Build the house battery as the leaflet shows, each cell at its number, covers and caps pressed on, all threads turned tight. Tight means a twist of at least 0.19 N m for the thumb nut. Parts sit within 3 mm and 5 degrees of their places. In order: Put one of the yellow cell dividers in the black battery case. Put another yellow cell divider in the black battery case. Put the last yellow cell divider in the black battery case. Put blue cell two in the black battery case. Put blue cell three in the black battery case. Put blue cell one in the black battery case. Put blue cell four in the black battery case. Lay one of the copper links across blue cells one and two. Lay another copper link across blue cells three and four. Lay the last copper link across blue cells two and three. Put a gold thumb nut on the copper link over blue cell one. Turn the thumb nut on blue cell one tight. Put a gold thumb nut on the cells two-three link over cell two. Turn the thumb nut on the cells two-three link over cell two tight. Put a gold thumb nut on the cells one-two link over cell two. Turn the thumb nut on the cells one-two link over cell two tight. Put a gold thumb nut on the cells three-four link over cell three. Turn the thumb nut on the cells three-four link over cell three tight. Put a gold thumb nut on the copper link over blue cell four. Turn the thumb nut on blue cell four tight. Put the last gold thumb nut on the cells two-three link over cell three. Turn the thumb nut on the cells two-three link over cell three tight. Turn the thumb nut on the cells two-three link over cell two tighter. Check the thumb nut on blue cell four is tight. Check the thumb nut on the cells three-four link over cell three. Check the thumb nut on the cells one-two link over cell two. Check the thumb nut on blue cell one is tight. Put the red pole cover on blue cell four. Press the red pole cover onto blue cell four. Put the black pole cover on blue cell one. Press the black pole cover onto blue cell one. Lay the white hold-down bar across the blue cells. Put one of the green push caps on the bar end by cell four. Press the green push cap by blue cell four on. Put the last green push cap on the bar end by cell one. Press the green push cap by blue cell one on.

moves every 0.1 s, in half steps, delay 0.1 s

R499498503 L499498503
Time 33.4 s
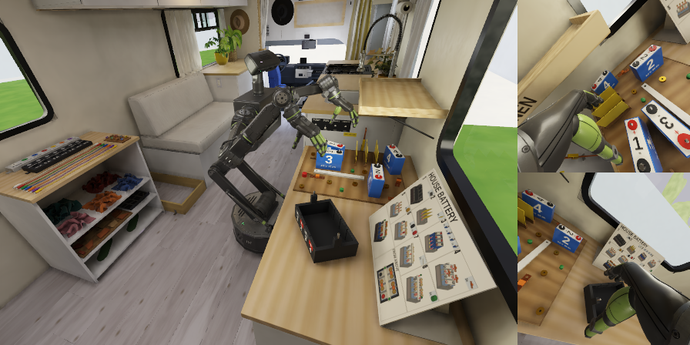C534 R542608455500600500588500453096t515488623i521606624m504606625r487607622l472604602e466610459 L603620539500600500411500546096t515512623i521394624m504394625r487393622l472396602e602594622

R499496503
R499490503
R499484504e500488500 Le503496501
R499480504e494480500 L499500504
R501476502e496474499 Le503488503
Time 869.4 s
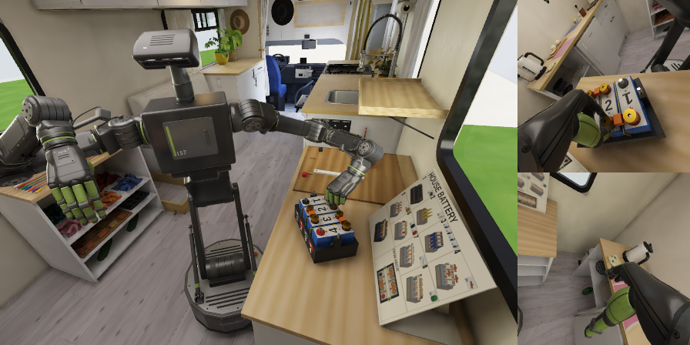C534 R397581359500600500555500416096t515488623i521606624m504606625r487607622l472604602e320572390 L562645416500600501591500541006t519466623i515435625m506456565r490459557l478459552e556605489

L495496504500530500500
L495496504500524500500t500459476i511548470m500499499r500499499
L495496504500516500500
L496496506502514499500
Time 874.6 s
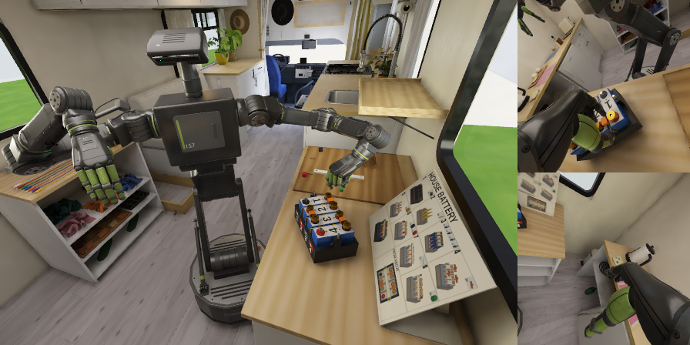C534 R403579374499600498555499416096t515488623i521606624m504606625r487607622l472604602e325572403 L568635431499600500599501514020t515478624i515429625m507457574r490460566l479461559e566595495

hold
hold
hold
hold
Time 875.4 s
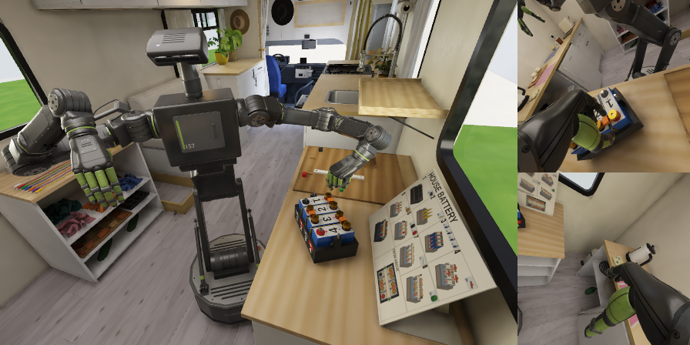C534 R402581371500600500555500416096t515488623i521606624m504606625r487607622l472604602e325572402 L567635427500600501599500514020t515478624i515429625m507457574r490460566l479461559e566595494

L484502502500498500500t500498500i500502500
L470506506500496500500t500493499i501507499m500500498r500500499l500500499
L465508509t500497500i500503500m500499500r501500500l501500500
L467506508497496499500t500501500i500498500l500500501
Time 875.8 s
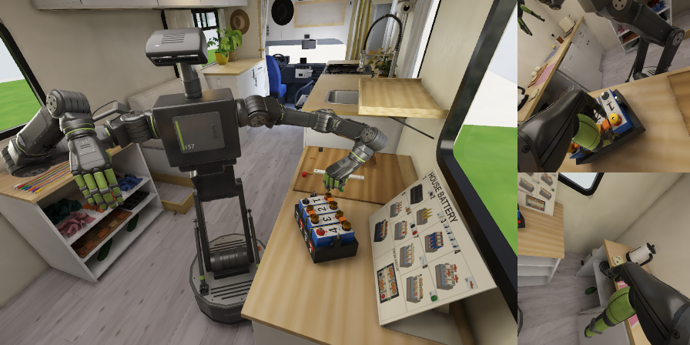C534 R402581370500600500555500416096t515488623i521606624m504606625r487607622l472604602e325572402 L563636428500600501599500515015t515474624i516432625m507457573r490460566l479461559e565597495

L476502504r500500501l500500501
L491498503500500500500
L498498501
hold
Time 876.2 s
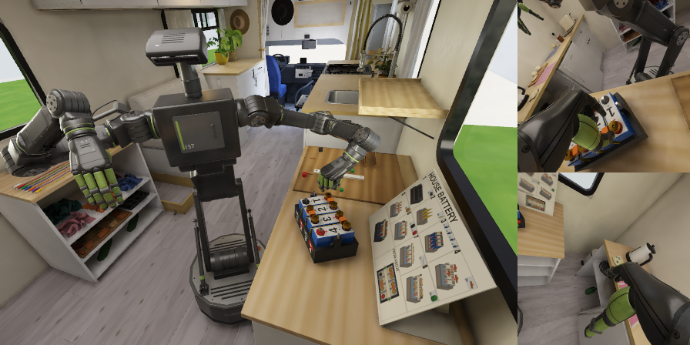C534 R402581370500600500555500416096t515488623i521606624m504606625r487607622l472604602e325572402 L559637428500600500599500516019t515477624i515429625m507456574r490460566l478461560e564600497

L500500500500496500500
L501514502500484500500
L501526502500470500500
L501526502500462500500
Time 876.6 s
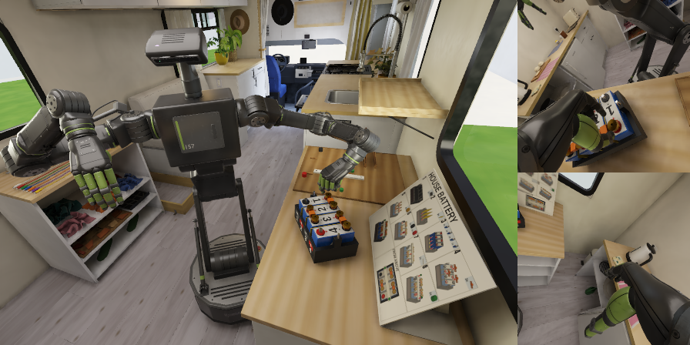C534 R402581370500600500555500416096t515488623i521606624m504606625r487607622l472604602e325572402 L560640428500600501596500528019t515477624i515429625m507456574r490460566l478461560e561603500

L499522503500462500500
L499518503500462500500
L498512501499464498500e478518527
L498506501499478498500
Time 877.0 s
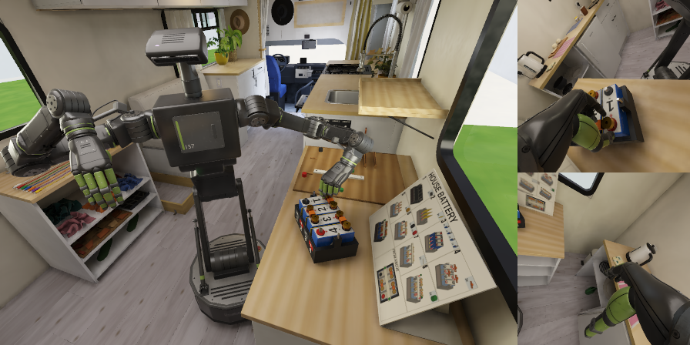C534 R402581370500600500555500416096t515488623i521606624m504606625r487607622l472604602e325572402 L560645428500600501584499554019t515477624i515429625m507456574r490460566l478461560e556609505

hold
hold
L498498501500500500500t500495500i500504500
hold
Lt500495500
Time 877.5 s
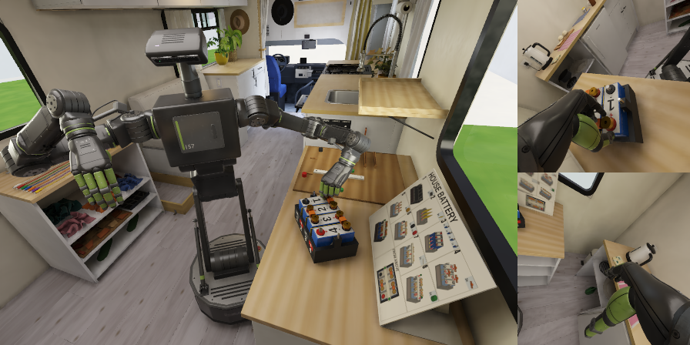C534 R402581370500600500555500416096t515488623i521606624m504606625r487607622l472604602e325572402 L560645428500600501582499557018t515476624i515430625m507456574r490460566l478461560e555609506

Lt500496500i500504500
Lt500499500i500504500
Lt500501500i500504500
Lt500492498i500507498r500500499
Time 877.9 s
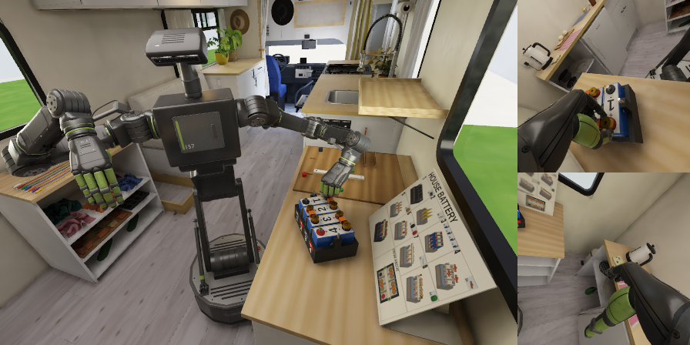C534 R402581370500600500555500416096t515488623i521606624m504606625r487607622l472604602e325572402 L560645428500600501582499557012t515472624i515435626m507456574r490460566l478461560e555609506

Lt502476492i503521492m500501497r500500497l501500498
Lt502474491i504523491m500500497
Lt503477492i504521492m500500497r500500497l501500497
Lt503477492i504522492m500500497r500500497l501500497
Lt504473489i504527488m500500497r500500497
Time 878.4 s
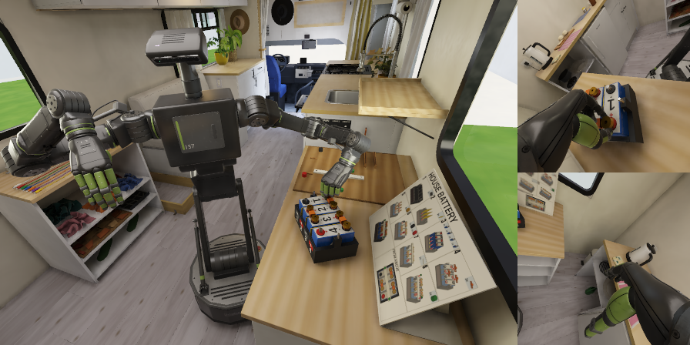C534 R402581370500600500555500416096t515488623i521606624m504606625r487607622l472604602e325572402 L560645428500600501582499557008t515469624i516437625m507456571r490460563l479461557e556609506

Lt505468486i505531485m500500497r500500497l500500498
L497498503500502500500t506462481i506537480m500500497r500500497l500500498
L498498505500514500500t506458477i507540476m500500497l500500498
L499496504500524500500t508456475i509542474m500500497r500499497l500499498
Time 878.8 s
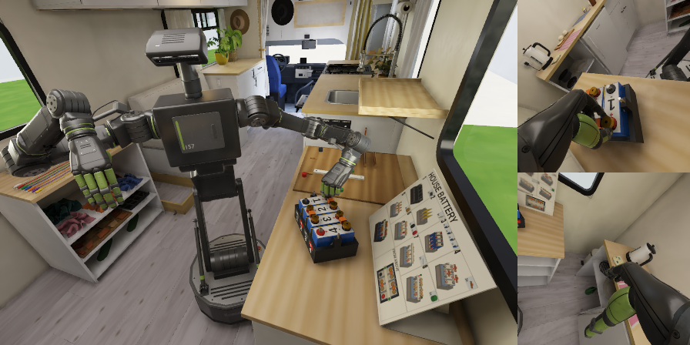C534 R402581370500600500555500416096t515488623i521606624m504606625r487607622l472604602e325572402 L560645428500600501582499557007t514468623i516437624m507456568r490460560l479461555e556609506

L499496504500530500500t509456475i510543473m500500497l500499498
L498496507500532500500
L496496508500534500500i510545472m500499498r500499499l500499499
L496498506502532499500
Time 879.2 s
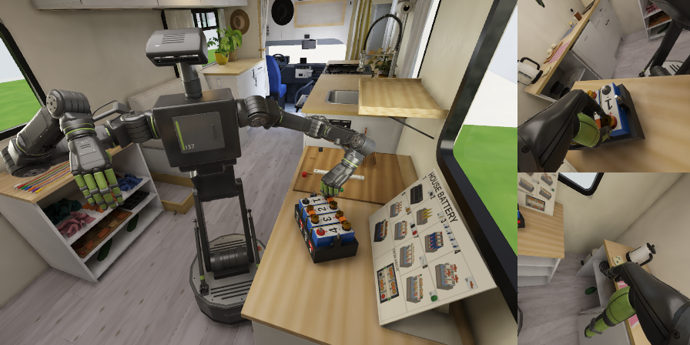C534 R402581370500600500555500416096t515488623i521606624m504606625r487607622l472604602e325572402 L561645428500600500593500536004t515465623i515435625m507456564r490459557l479460552e560605501

L496498506502532499500t507460476i511547471r499499499l500499499
L495496508502532499500
L495498510502520499500
L495498510503508501500r500498499
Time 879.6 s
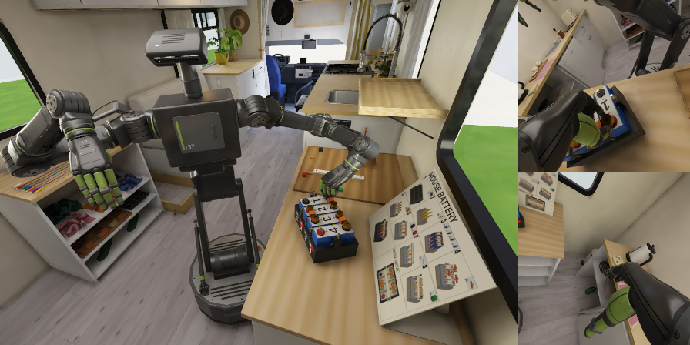C534 R402581370500600500555500416096t515488623i521606624m504606625r487607622l472604602e325572402 L561645427501600500599499516005t517464623i515435625m507455563r490458556l478459551e563601497

hold
hold
L495498510500516500500t504461477
L495498510502528499500
